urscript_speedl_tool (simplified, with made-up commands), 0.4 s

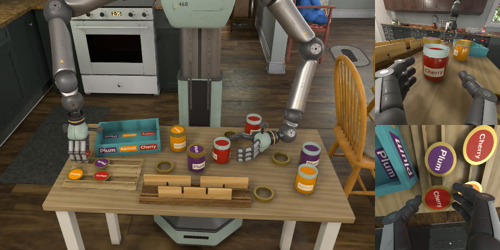R -426 846 1091, 0 100 -4, -5 -4 -100, 62, tips 0 -40 145, 23 39 147, 0 39 147, -23 38 147. L 180 851 1130, -96 8 -26, -26 -1 96, 90, tips 0 55 145, 23 -54 147, 0 -53 147, -23 -53 147. Base. Camera 1703, -1 55 84, 100 2 0

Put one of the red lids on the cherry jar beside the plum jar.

right: speedl(in_tool([0.021, -0.001, -0.040, 0.00, -0.02, -0.11]), a=5)
right: rq_move(133)
right: set_thumb([0.000, 0.000, 0.000])
right: set_index([0.000, 0.000, 0.000])
right: set_middle([0.000, 0.000, 0.000])
right: set_ring([0.000, 0.000, 0.000])
left: speedl(in_tool([-0.005, -0.012, -0.011, 0.00, 0.00, 0.00]), a=5)
left: rq_move(71)
left: set_thumb([0.000, 0.000, 0.000])
left: set_index([0.000, 0.000, 0.000])
left: set_middle([0.000, 0.000, 0.000])
left: set_ring([0.000, 0.000, 0.000])
set_base([0.000, 0.000, 0.000])
